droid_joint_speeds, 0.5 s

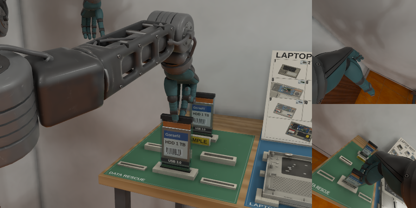R joints 72 40 -69 97 83 -65 -9, 566 -74 151, 0 0 -100, 47 88 0, 9, tips 15 34 125, 24 57 126, 6 58 125, -10 43 56. L joints 10 133 -2 124 -73 96 -39, 351 462 301, 11 -4 -99, 40 -91 8, 96, tips 15 12 123, 21 -106 124, 4 -106 125, -13 -107 122. Torso joints 340. Camera 438 -750 373, 11 95 -28, 99 -11 1

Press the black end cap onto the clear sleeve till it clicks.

[0.00, 0.00, 0.00, 0.00, 0.00, 0.00, 0.00, 0.47, 0.000, -0.052, 0.002, 0.001, 0.051, 0.000, 0.000, 0.050, 0.002, 0.000, -0.004, 0.014, 0.00, 0.00, 0.00, 0.00, 0.00, 0.00, 0.00, 0.00, 0.000, 0.000, 0.000, 0.000, 0.000, 0.000, 0.000, 0.000, 0.000, 0.000, 0.000, 0.000, 0.000]
